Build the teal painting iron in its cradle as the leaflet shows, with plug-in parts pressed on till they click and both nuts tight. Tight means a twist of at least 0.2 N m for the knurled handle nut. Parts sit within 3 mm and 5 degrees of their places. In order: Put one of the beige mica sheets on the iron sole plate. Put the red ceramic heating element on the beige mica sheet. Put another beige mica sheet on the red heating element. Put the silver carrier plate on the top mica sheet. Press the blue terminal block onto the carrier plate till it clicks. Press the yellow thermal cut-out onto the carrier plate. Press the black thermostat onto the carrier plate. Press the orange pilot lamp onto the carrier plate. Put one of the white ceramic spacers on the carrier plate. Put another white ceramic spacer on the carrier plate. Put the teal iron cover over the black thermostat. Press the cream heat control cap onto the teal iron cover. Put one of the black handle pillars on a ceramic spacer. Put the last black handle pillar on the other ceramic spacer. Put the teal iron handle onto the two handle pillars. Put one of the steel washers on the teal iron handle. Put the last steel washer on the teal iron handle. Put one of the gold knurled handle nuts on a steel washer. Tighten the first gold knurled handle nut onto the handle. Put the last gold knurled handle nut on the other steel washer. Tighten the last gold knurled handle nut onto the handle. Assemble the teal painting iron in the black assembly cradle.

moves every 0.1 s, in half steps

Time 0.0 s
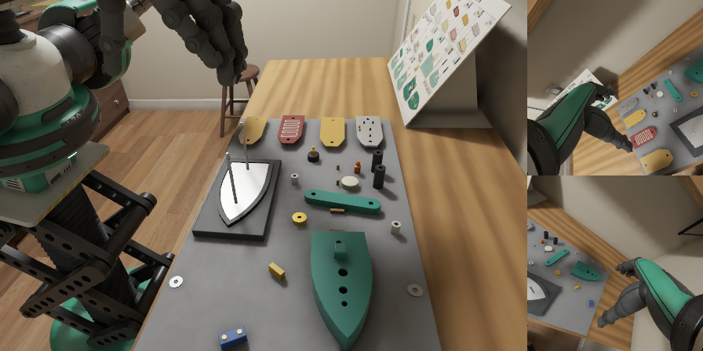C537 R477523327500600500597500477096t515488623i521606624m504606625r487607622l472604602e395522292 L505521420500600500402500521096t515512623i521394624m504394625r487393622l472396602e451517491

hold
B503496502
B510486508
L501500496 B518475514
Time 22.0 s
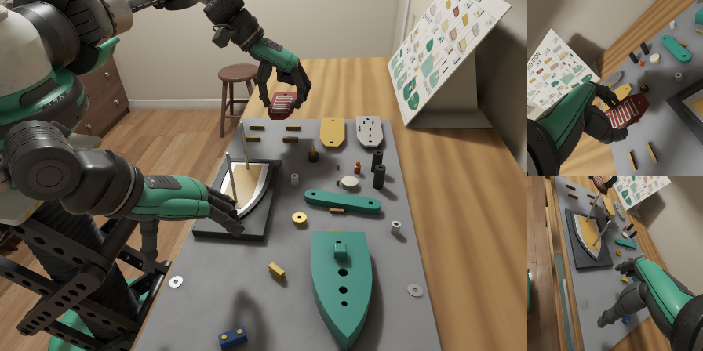C537 R465586333500600500580500560096t515488623i521606624m504606625r487607622l472604602e377536270 L501578427502600504402501517051t515489625i523422625m506422625r491460558l479460553e438532508

L460440421
L457448416r499499499l500499499e546466445
L456456412e548462435
L455464408e548464427
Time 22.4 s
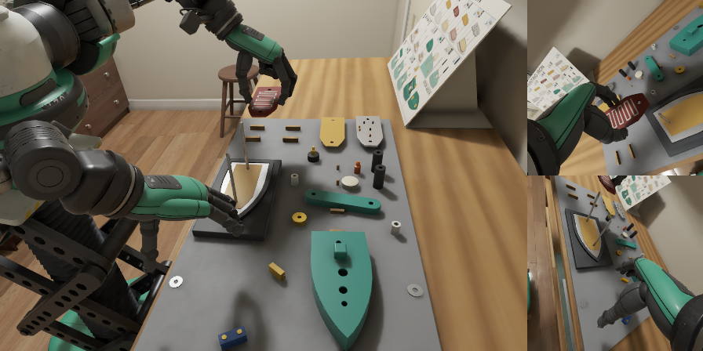C537 R465586333500600500580500560096t515488623i521606624m504606625r487607622l472604602e377536270 L492568409502600504401501517051t515489625i523422625m506422625r490459557l478459552e447525497

L455470406500500500500r500499499l500499499e546468419
L455476406e542472418
L455486410e536478413
L460502421r500498499e529484423
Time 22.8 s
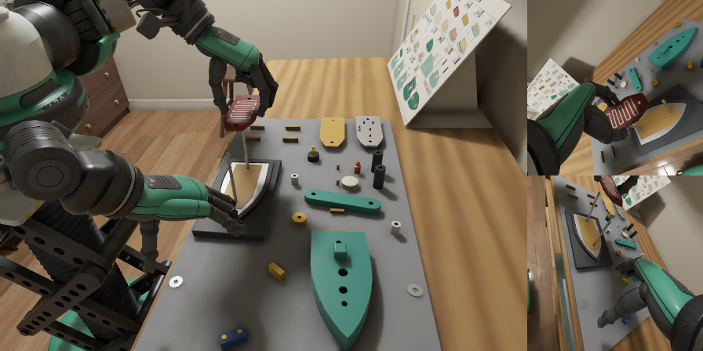C537 R465586333500600500580500560096t515488623i521606624m504606625r487607622l472604602e377536270 L483564390502600504401501517051t515489625i523422625m506422625r490458556l478458551e456519480

L468514438e521494433
L481522463
L490524486
L498516499
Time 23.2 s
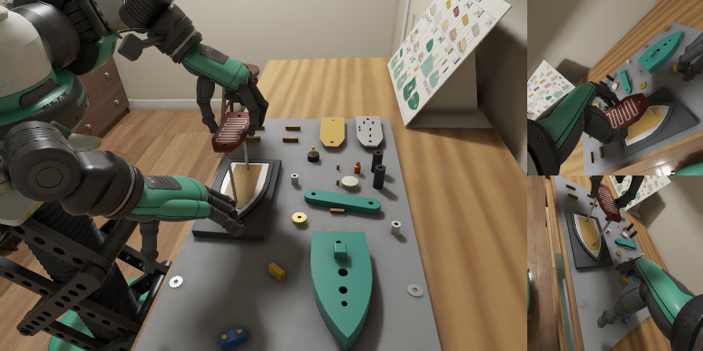C537 R465586333500600500580500560096t515488623i521606624m504606625r487607622l472604602e377536270 L480569383502600504401501517051t516489625i523422625m506422625r490457556l478458551e459519471

hold
hold
hold
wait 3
L502504500502500501500
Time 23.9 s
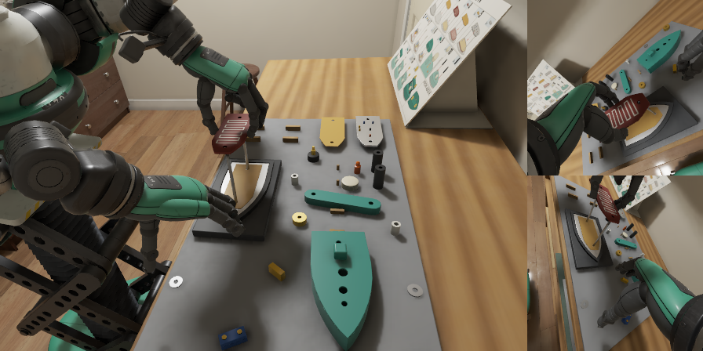C537 R465586333500600500580500560096t515488623i521606624m504606625r487607622l472604602e377536270 L480569383502600504401501517051t516489625i523422625m506422625r490457556l478458551e459520471

L504508499
L502510500
L500508500502498500500
hold
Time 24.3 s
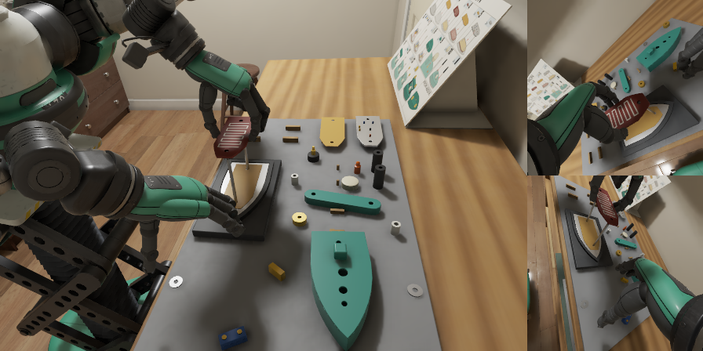C537 R465586333500600500580500560096t515488623i521606624m504606625r487607622l472604602e377536270 L480571383501600505401500517051t516489625i523422625m506422625r490457556l478458551e460520471

L500502500500500500500
hold
hold
hold
L498498500
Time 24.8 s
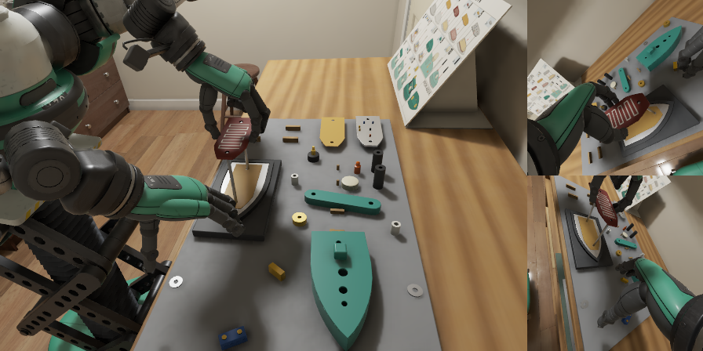C537 R465586333500600500580500560096t515488623i521606624m504606625r487607622l472604602e377536270 L480572383501600505401500517051t516489625i523422625m506422625r490457556l478458551e460521470

hold
hold
L500502500
hold
hold
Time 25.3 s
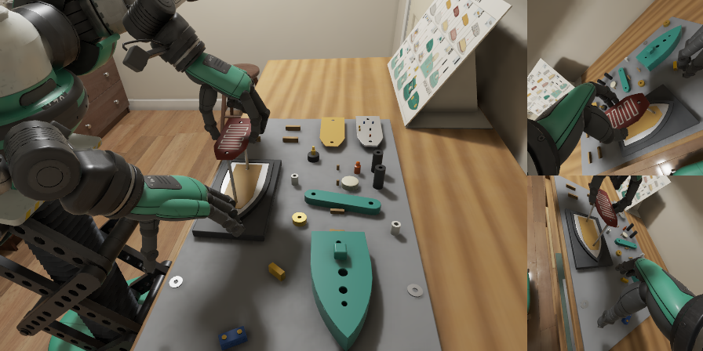C537 R465586333500600500580500560096t515488623i521606624m504606625r487607622l472604602e377536270 L480572383501600505401500517051t516489625i523422625m506422625r490457556l478458551e460521471

hold
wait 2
L500518500500502500500
L499538502
L499556502
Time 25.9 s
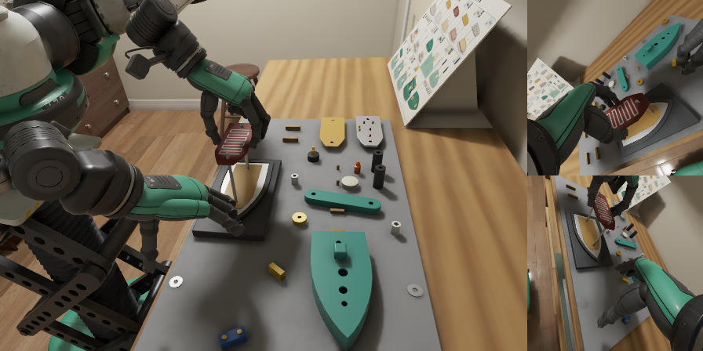C537 R465586333500600500580500560096t515488623i521606624m504606625r487607622l472604602e377536270 L480576383501600506402500518051t516489625i523422625m506422625r490457556l478458551e460523471

L500562500500500498500e505522497
L498566500
L498564500
L498554500
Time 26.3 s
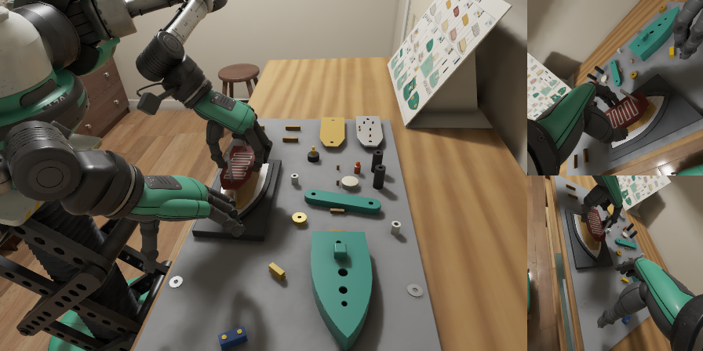C537 R465586333500600500580500560096t515488623i521606624m504606625r487607622l472604602e377536270 L480589384502600506402501518051t516489625i523422625m506422625r490457556l478458551e461528470

L500542500
L500530500
L500520500
L498510500
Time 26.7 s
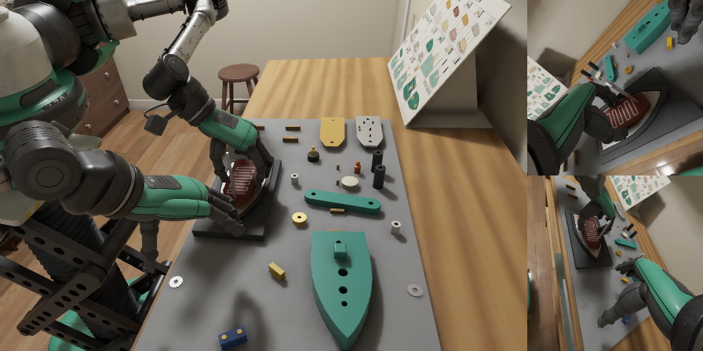C537 R465586333500600500580500560096t515488623i521606624m504606625r487607622l472604602e377536270 L480596383502600506402501518051t516489625i523422625m506422625r490457556l478458551e462532469

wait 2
Lt500491499i500504500m500504499
Lt500497500i500502500m500502500
Lt500501500i500499500m500499500
L500500502t500501500i500499500m500499500
Lt500502500i500498500m500498500
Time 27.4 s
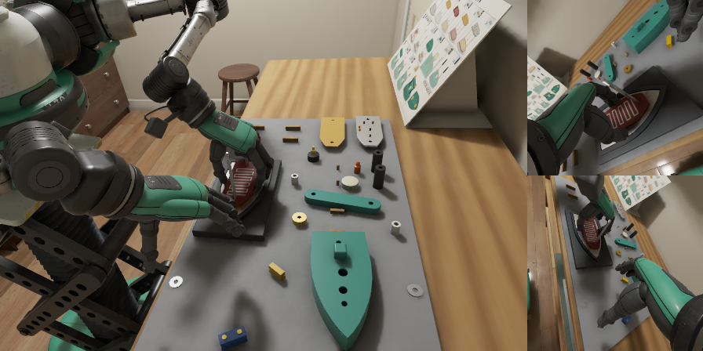C537 R465586333500600500580500560096t515488623i521606624m504606625r487607622l472604602e377536270 L480597383502600506402501518054t516490625i523421625m506421625r490457556l478458551e462532469

Lt500502500i500498500m500497500
Lt500504500i500496500m500496500
Lt500502500i500495500m500495500r500502502l500501502
hold
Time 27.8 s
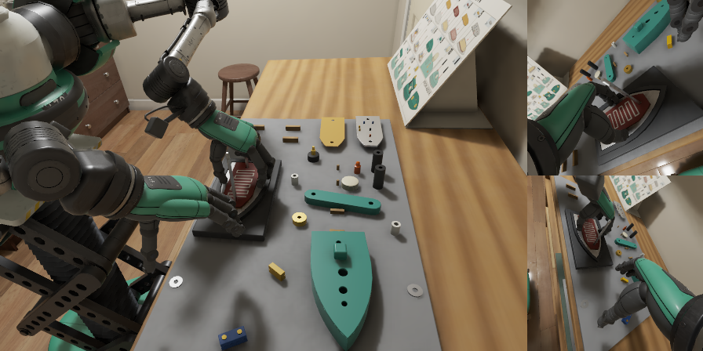C537 R465586333500600500580500560096t515488623i521606624m504606625r487607622l472604602e377536270 L480597383502600506402501518059t516492625i524417625m506417625r490457556l478458551e462532469

Lr500501502
Li500498500r500500501
Lt500502500i500498500
L498498500
L498490500t500503500i500497500
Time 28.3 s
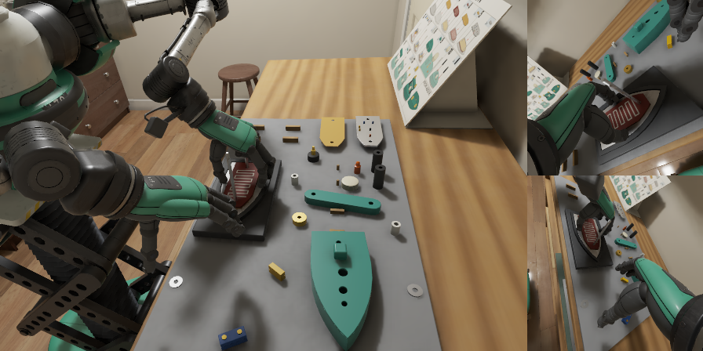C537 R465586333500600500580500560096t515488623i521606624m504606625r487607622l472604602e377536270 L480597383502600506402501518061t516491625i523416625m506415625r490458558l478459553e462532469

L500482500e499486502
L500484502t500501500i500499500r500500502l501500502
Lt500499500i500501500r500501504
Li500501500r500501504l501502503
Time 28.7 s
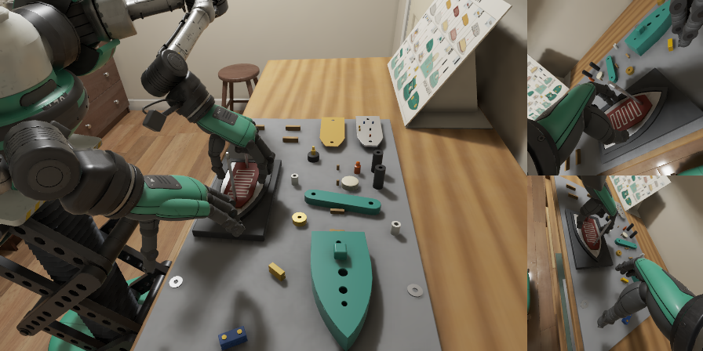C537 R465586333500600500580500560096t515488623i521606624m504606625r487607622l472604602e377536270 L480594384502600506402501517064t516493625i523414625m506415625r490459561l479459555e462530469

Lr500501505l501502503
Lr500500501l500500501
Lt499501500i500497501m500498500r500500501
Lt499507500i499490501m500493500r500503511l500502504
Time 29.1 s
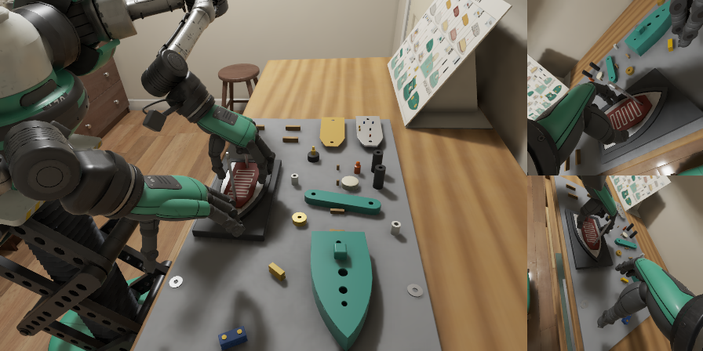C537 R465586333500600500580500560096t515488623i521606624m504606625r487607622l472604602e377536270 L480594384502600506402501517065t515493625i524413626m506414625r490460563l478460556e462530469

Lt500514500i498487501m499486501r498491541l501501526
Lt500517498i498484498m498482500r495457557l498481548
Lt500513498m498486499r496438545l492444544
Lr499447519l490437521
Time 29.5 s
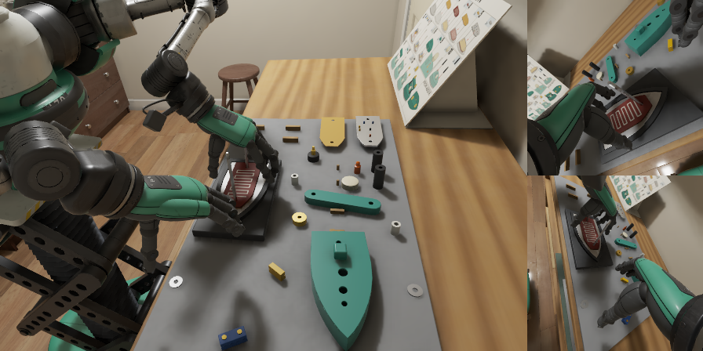C537 R465586333500600500580500560096t515488623i521606624m504606625r487607622l472604602e377536270 L480594384502600506402501518096t515511623i521397625m504395625r486414624l474428610e462530469

Lr502475501l495458501
Lr501486498l500483495
L500498500t500498500i500501500m500503500r500497498l502505502
L500484500t500493501i500507500m500508500r500505499l501510504
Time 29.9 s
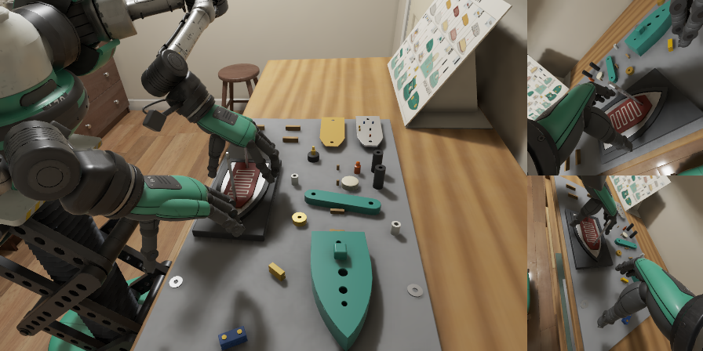C537 R465586333500600500580500560096t515488623i521606624m504606625r487607622l472604602e377536270 L480594384502600506402501518096t515511623i521399626m504396625r487397622l472404606e462530469

L502462501t500488501i500511500m500513500r500511500l501507503
L508436508t500484501m500513500r500512500l500505502
L514416515498502500500t500487500i500509499m500512500r500510500
L527410528t500495500i500502500m500502500r500506500e481460540
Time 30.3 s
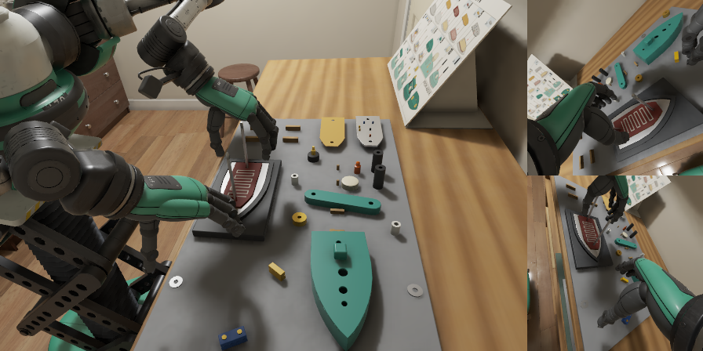C537 R465586333500600500580500560096t515488623i521606624m504606625r487607622l472604602e377536270 L482580386502600505402501518069t515495624i521411625m504411625r488411622l472411609e460526473

L540416540t500497500i500502500m500501500r500501500
L554430553498500500500t500497500i500502500m500501500r500501500
L564448561498502500500t500492500i500505500m500503500r500501500
L572468569498502500500t500499500i500503500m500503500
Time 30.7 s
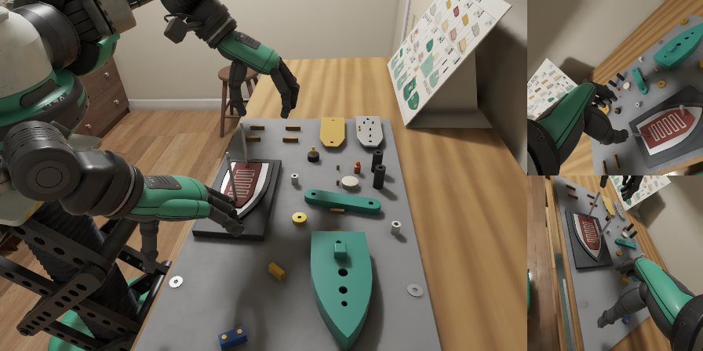C537 R465586333500600500580500560096t515488623i521606624m504606625r487607622l472604602e377536270 L492568395502600504402501519064t515492624i521413625m504412625r488413622l472411609e455522483

L575486572r500501500
L573504573498500500500e474512547
L573514571
L573526571498502499500
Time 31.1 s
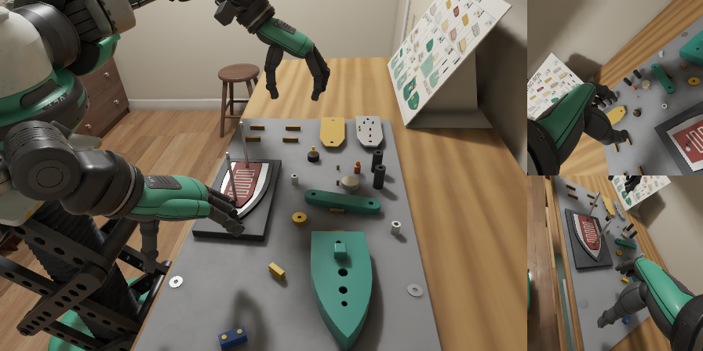C537 R465586333500600500580500560096t515488623i521606624m504606625r487607622l472604602e377536270 L509568412501600502402501520063t515492624i521414625m504413625r488413622l472411609e450524493

L570536569
L567548566
L562556561498500500500
L554566553
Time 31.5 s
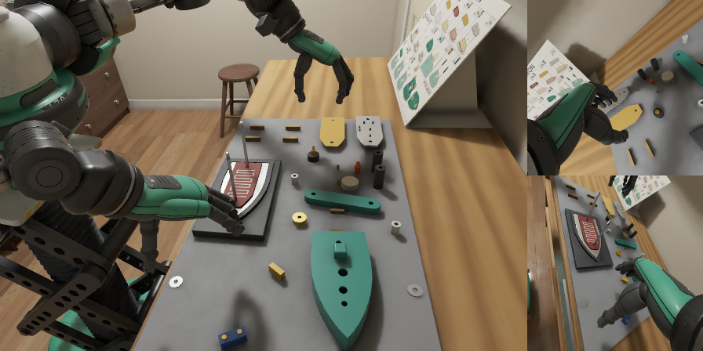C537 R465586333500600500580500560096t515488623i521606624m504606625r487607622l472604602e377536270 L523578425501600501402500521063t515492624i521414625m504413625r488413622l472411609e447530498

L546574544498502499500e494522510
L531574534
L517564520
L508550508
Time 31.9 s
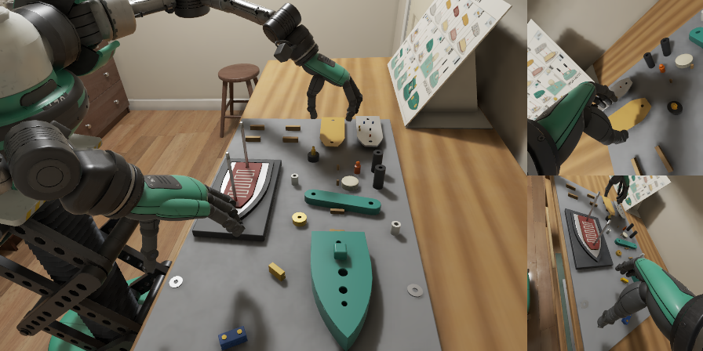C537 R465586333500600500580500560096t515488623i521606624m504606625r487607622l472604602e377536270 L529593432501600500402501522063t515492624i521414625m504413625r488413622l472411609e447535499

L502536501
L500518498
hold
hold
hold
